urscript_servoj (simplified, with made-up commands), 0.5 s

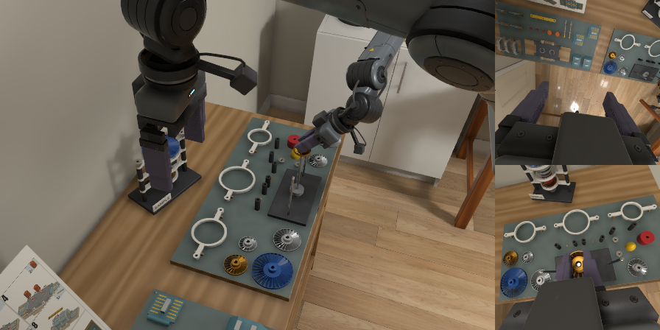R joints 69 49 -108 121 -33 -64 133, 462 -181 231, 66 -1 -75, -1 -100 0, 20. L joints 143 30 -145 75 -84 48 115, 541 374 625, 0 0 -100, 0 -100 0, 94. Torso joints 775. Base. Camera 311 790 1042, 22 -70 -68, -95 -33 3
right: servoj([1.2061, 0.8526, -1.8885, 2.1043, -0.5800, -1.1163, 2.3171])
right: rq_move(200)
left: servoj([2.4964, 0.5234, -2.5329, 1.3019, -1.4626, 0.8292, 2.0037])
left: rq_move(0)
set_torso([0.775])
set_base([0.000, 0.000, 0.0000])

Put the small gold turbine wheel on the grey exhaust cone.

right: servoj([1.2083, 0.8300, -1.9705, 2.0600, -0.4292, -1.1122, 2.2303])
right: rq_move(254)
set_base([0.000, 0.000, -0.0001])
